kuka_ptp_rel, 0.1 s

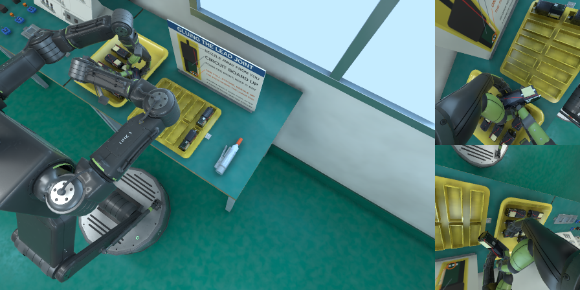R joints 92 10 -92 109 62 -81 -46, 453 48 964, 84 -18 -51, -34 56 -76, 63, tips 15 8 124, 24 85 125, 7 86 125, -10 40 66, -21 39 60. L joints 78 10 -65 70 68 -107 28, 501 45 951, -52 27 -81, -73 34 59, 36, tips 15 -22 124, 23 -74 125, 6 -74 125, -10 -43 56, -22 -42 51. Torso joints 393. Base. Camera 145 -580 1797, 30 20 -93, 55 -84 0

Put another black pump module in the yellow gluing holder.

R: PTP_REL {A1 -0.01, A2 0.05, A3 -0.01, A4 0.07, A5 -0.15, A6 0.09, A7 0.02}
L: PTP_REL {A1 0.29, A2 -0.03, A3 -0.42, A4 -0.14, A5 0.33, A6 0.12, A7 0.01}
L: GRIP(21.9)
